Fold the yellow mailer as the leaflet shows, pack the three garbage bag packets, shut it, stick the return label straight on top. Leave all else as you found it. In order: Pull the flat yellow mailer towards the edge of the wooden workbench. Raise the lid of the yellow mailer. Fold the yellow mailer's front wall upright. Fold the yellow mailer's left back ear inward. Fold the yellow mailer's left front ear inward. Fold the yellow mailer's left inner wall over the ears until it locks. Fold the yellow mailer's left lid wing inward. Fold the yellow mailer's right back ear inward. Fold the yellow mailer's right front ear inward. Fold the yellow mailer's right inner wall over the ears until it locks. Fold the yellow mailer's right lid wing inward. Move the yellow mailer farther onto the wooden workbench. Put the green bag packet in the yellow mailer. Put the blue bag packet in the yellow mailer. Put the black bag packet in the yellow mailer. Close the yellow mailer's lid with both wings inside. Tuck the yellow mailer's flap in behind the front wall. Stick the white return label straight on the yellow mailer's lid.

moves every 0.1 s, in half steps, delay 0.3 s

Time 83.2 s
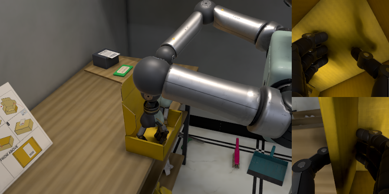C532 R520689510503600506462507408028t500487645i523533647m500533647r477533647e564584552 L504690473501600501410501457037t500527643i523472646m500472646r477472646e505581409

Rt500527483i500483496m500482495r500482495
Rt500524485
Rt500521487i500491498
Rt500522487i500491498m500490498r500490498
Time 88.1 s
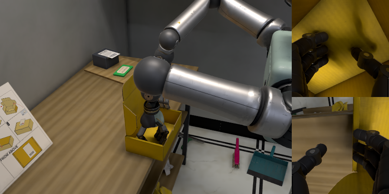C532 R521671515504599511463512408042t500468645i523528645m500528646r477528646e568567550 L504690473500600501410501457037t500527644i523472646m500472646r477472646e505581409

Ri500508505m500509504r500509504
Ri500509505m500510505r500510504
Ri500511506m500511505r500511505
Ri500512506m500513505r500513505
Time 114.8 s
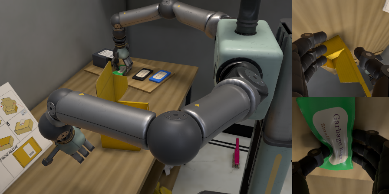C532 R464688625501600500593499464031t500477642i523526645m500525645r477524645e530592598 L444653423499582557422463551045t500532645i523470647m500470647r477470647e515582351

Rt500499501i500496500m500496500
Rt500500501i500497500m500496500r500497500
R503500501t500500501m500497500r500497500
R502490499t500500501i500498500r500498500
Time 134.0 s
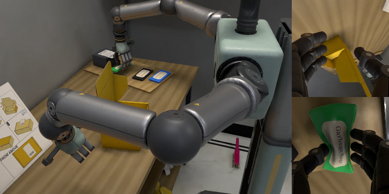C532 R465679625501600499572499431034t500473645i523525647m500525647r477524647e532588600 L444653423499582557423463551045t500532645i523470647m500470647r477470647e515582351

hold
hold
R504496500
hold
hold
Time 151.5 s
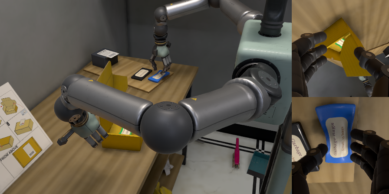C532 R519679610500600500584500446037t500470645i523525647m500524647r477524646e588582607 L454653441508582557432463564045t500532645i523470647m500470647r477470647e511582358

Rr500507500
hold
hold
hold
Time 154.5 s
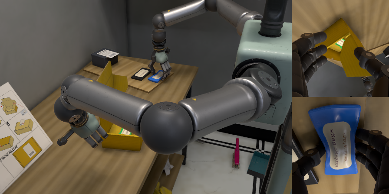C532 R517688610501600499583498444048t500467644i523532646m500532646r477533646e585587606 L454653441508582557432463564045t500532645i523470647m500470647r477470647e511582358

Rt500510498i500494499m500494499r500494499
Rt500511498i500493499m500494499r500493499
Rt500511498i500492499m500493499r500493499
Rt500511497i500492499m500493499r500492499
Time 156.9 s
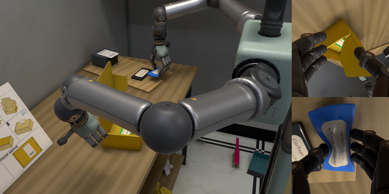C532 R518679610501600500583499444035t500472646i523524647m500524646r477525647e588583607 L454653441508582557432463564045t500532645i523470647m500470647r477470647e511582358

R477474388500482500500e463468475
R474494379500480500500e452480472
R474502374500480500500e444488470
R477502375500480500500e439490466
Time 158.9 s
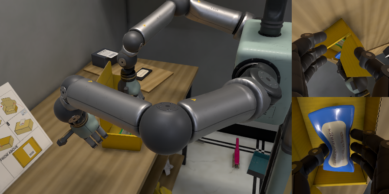C532 R482672497501600500599499485034t500473645i523525647m500524646r477525647e534575545 L454653440508582557432463564045t500532645i523470647m500470647r477470647e511582358

R504500502
hold
Ri500499500m500499500
Rt500498500i500504500m500504500r500503500
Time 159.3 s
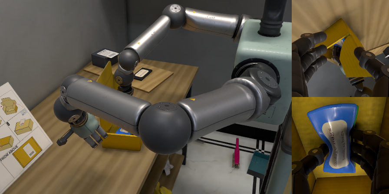C532 R479686495500600500599500485034t500472645i523525647m500524646r477525647e531584541 L454653441508582557432463564045t500532645i523470647m500470647r477470647e511581358

Rt500489500i500513500m500513500r500512500
Rt500483500i500518500m500518500r500518500
Rt500484499i500515499m500515499r500516499
Rm500509499
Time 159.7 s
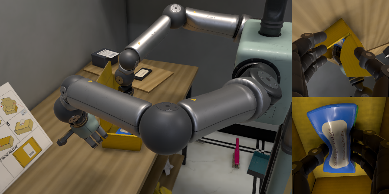C532 R479686495500600500599500485036t500472645i523525647m500525647r477526647e531584541 L454653440508582557432463564045t500532645i523470647m500470647r477470647e511582358

Rt500495500m500504500r500504500
Rt500498500r500501500
hold
hold
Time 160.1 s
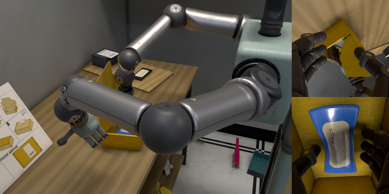C532 R480686495500600500599500485069t500456645i523542647m500542646r477543647e531584541 L454653441508582557432463564045t500532645i523470647m500470647r477470647e511582358

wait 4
R503496501
R503478501
R503458501
R503448501
R504450502
R504468502
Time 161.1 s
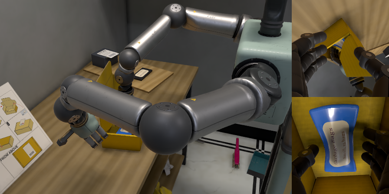C532 R479684495500600500599500485072t500454645i523544646m500544647r477544647e531583541 L454653441508582557432463564045t500532645i523470647m500470647r477470647e511582358

hold
hold
hold
hold
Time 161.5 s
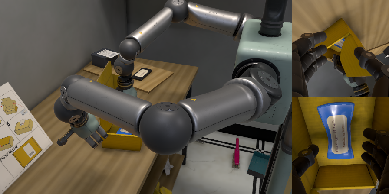C532 R479675495500600500599500485072t500454645i523544646m500544647r477544647e532578542 L454653440508582557432463564045t500532645i523470647m500470647r477470647e511582358

hold
R504498502
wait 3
R516460512t500497500i500504500m500503500r500503500
R534428527t500494500i500506500m500506500r500506500
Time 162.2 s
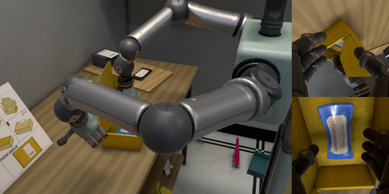C532 R480675495500600500599500485072t500454645i523544646m500544647r477544647e532578542 L454653441508582557432463564045t500532645i523470647m500470647r477470647e511582358

R557440548e533452562
R575472566
R571488584
R560494592
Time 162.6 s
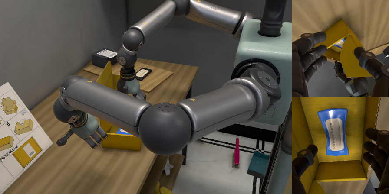C532 R484666499500600500599500485079t500451645i523548646m500548647r477548647e535573547 L454653440509582557432463564045t500532645i523470647m500470647r477470647e511582358

R550498598
R538498603
R521498608501504502500
R503498614502510503500e547498554
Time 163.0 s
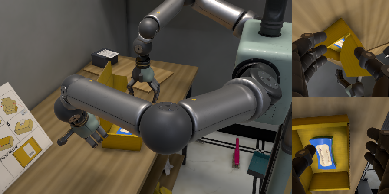C532 R497664514499600500599501485083t500449645i523550646m500550647r477550647e545568567 L454653441508582557432463564045t500532645i523470647m500470647r477470647e511582358

R496498618504512502500
R493496617504512502500
R493498617502514503500
R493498617503514505500
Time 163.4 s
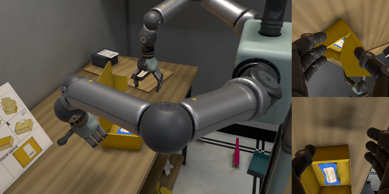C532 R501664538498600500598502481084t500449645i523550646m500550647r477550647e557568583 L454653441508582557432463564045t500532645i523470647m500470647r477470647e511582358

R495498616503512505500
R495496616503512505500e528504521
R493496617502512503500e523504517
R493496617502514503500e517508513
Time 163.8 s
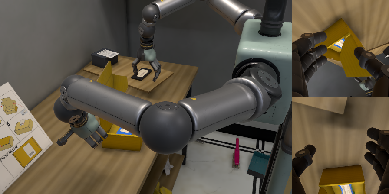C532 R499663567496600503595505470084t500449645i523550646m500550647r477550647e567569592 L454653441508582557432463564045t500532645i523470647m500470647r477470647e511582358

R495498616503514505500e510510510
R495500616505512504500
R495506611504512502500
R493522601500512500500
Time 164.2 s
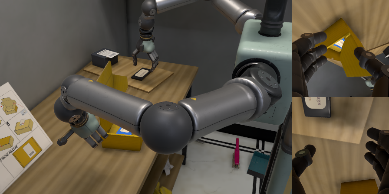C532 R497663593493600504592508461084t500449645i523550646m500550647r477550647e573571597 L454653441508582557432463564045t500532645i523470647m500470647r477470647e511582358

R495560567492508491500
R496588525488502484500
R499566503493500488500
hold
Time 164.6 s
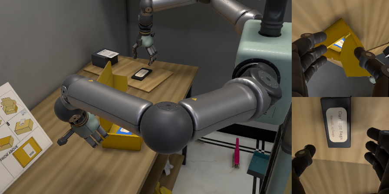C532 R495667616494600505588508453084t500449645i523550646m500550647r477550647e572574597 L454653441508582557432463564045t500532645i523470647m500470647r477470647e511582358

hold
hold
hold
hold
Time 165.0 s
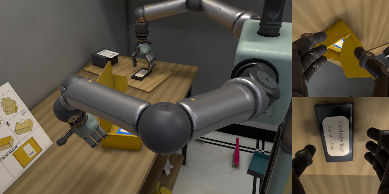C532 R495678617501600500588499453084t500449645i523550646m500550647r477550647e563583593 L453653441509582557432463564045t500532645i523470647m500470647r477470647e511582358

R500502500
R499500498
hold
hold
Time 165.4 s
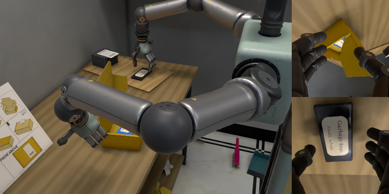C532 R495678617501600500588499453084t500449645i523550646m500550647r477550647e563583593 L454653441508582557432463564045t500532645i523470647m500470647r477470647e511582358

R504500500
hold
R498510501499498498500
R491530505499494498500
R490540503499494498500
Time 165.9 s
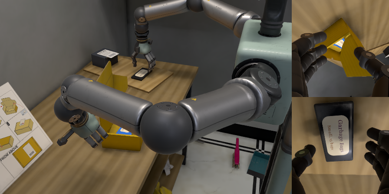C532 R495678617501600500588499453084t500449645i523550646m500550647r477550647e562583593 L454653441508582557432463564045t500532645i523470647m500470647r477470647e511582358

R497534502
R502526499
R504524500
R504518500
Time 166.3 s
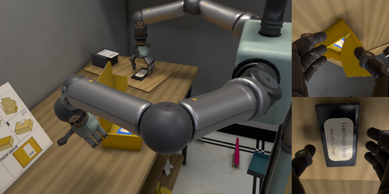C532 R493684618502600499590498456084t500449645i523550646m500550647r477550647e558587591 L454653441508582557432463564045t500532645i523470647m500470647r477470647e511582358

hold
R504506500499500498500
hold
hold
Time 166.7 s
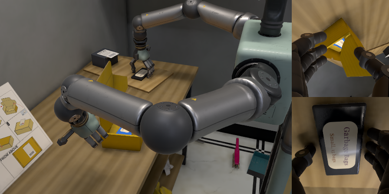C532 R493688618502600499590498456083t500449645i523550646m500550647r477550647e558590591 L454653441508582557432463564045t500532645i523470647m500470647r477470647e511582358

Rt500505500i500496500m500496500r500497500
Rt500509500i500492500m500493500r500493500
Rt500512500i500489500m500490500r500489500
Rt500512500i500488500m500488500r500488500
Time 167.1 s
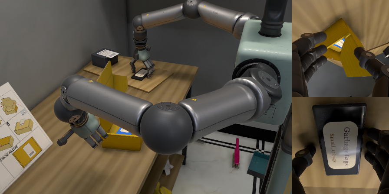C532 R493688618501600499590498456083t500449645i523550646m500550647r477550647e558590591 L454653440508582557432463564045t500532645i523470647m500470647r477470647e511582358

Ri500488500m500488500r500488500
Rt500509500i500488500m500488500r500488500
R506506499t500510500i500495500m500494500r500489500
Rt500512500i500495500m500495500r500495500
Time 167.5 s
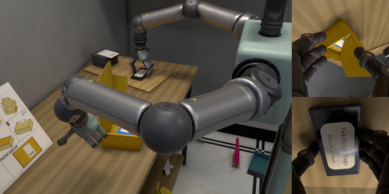C532 R492688618501600499590499456067t500455645i523538646m500539647r477540647e558590591 L454653441508582557432463564045t500532645i523470647m500470647r477470647e511582358

R506506499t500512500i500496500m500495500r500495500
Rt500512500
Rt500513498i500493499m500493499r500492499
Rt500526493i500486497m500487497r500486497
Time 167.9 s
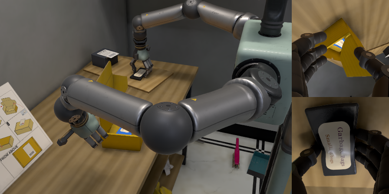C532 R492688618501600499590499456056t500459645i523532647m500532647r477532647e557590590 L454653441508582557432463564045t500532645i523470647m500470647r477470647e511582358

Rt500536488i500481495m500481495r500480495
Rt500533488i500482495m500482495r500481495
Rt500522493i500486497m500485497
Rt500509498i500490499m500490499r500489499
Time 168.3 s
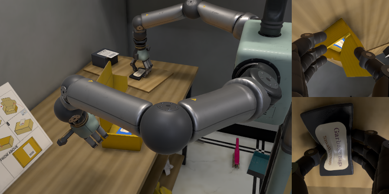C532 R492688618501600499590498456037t500470643i523524646m500525646r477525646e558590591 L454653441508582557432463564045t500532645i523470647m500470647r477470647e511582358

Rt500501502i500494500m500494500r500493500
Rt500498502i500496500m500496500r500496500
Rt500498502i500497500m500497500r500496500
Rt500499501i500498500r500497500
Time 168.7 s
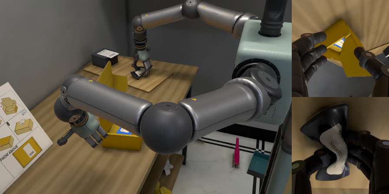C532 R493689618502600499590497456014t500485640i523515645m500516645r477516645e557591590 L454653441508582557432463564045t500532645i523470647m500470647r477470647e511582358

Rt500499501i500498500m500498500r500498500
Rt500499501i500498500m500498500
Rt500499501i500498500m500498500r500498500
Ri500498500m500498500r500498500
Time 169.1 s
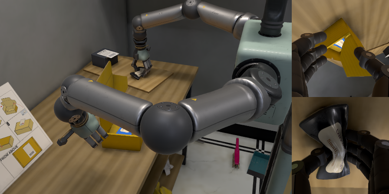C532 R493688618502600499590497456021t500478644i523517646m500517646r477517646e557590590 L454653441508582557432463564045t500532645i523470647m500470647r477470647e511582358

Rt500499501r500498500
Ri500498500m500498500
hold
R504502500
